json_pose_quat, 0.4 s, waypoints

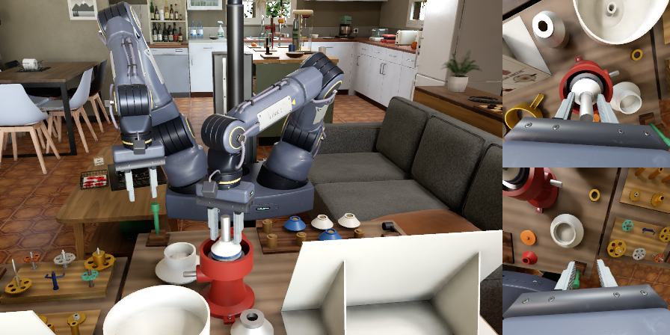R 362 -261 203, 0 0 -100, 27 -96 0, 40. L 518 -74 167, 0 0 -100, -46 -89 0, 42. Base. Camera 1280 -121 614, -93 12 -36, 13 99 0
{"right": {"position": [0.362, -0.261, 0.203], "rotation": [0.001, -0.991, -0.136, 0.002], "gripper": 0.040}, "left": {"position": [0.518, -0.074, 0.167], "rotation": [0.001, 0.972, -0.235, -0.002], "gripper": 0.042}, "base": [0.000, 0.000, 0.000]}

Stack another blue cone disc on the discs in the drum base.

{"left": {"position": [0.518, -0.075, 0.207]}}
